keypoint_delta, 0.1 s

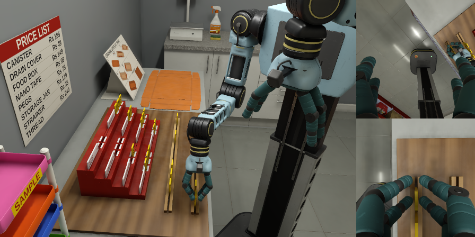R 86 692 678, -2 92 -39, -100 0 5, 8, tips 19 -12 131, 19 13 131, -19 13 131, -19 -12 131. L 211 282 472, 0 100 0, -73 0 68, 112, tips 19 66 131, 19 -66 131, -19 -66 131, -19 66 131. Base. Camera 774, 2 51 86, 100 -4 0

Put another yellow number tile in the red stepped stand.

R499507500493500501509500500t500505500i500495500m500495500r500506500 L500500500500500500500500500 B500500500
